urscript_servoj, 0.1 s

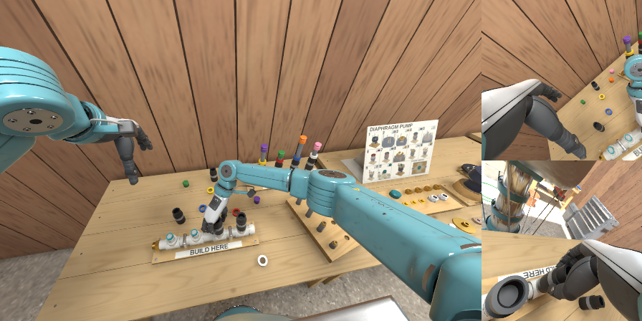R joints 64 9 -84 63 100 -71 -84, 405 21 128, 0 -1 -100, -63 77 -1, 35, tips 15 21 125, 21 70 125, 4 71 125. L joints 79 41 -51 127 59 -109 67, 441 173 439, 0 0 -100, -100 0 0, 96, tips 15 12 123, 21 -106 124, 4 -106 125. Torso joints 399. Base. Camera 122 -14 701, 72 -13 -68, -17 -98 0
servoj([1.1222, 0.1486, -1.4630, 1.0999, 1.7488, -1.2408, -1.4603]) # right
rq_move(163) # right
set_thumb([0.015, 0.021, 0.125]) # right
set_index([0.021, 0.070, 0.125]) # right
set_middle([0.004, 0.071, 0.125]) # right
servoj([1.3751, 0.7230, -0.8980, 2.2092, 1.0278, -1.9106, 1.1633]) # left
rq_move(0) # left
set_thumb([0.015, 0.012, 0.123]) # left
set_index([0.021, -0.106, 0.124]) # left
set_middle([0.004, -0.106, 0.125]) # left
set_torso([0.399])
set_base([0.000, 0.000, 0.0000])

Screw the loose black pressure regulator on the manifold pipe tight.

servoj([1.1002, 0.2979, -1.5003, 1.3592, 1.6106, -0.9580, -0.9911]) # right
rq_move(203) # right
set_thumb([0.016, 0.027, 0.124]) # right
set_index([0.021, 0.066, 0.124]) # right
set_middle([0.003, 0.071, 0.125]) # right
servoj([1.3756, 0.7222, -0.8984, 2.2089, 1.0276, -1.9113, 1.1634]) # left
set_base([0.000, 0.000, 0.0002])
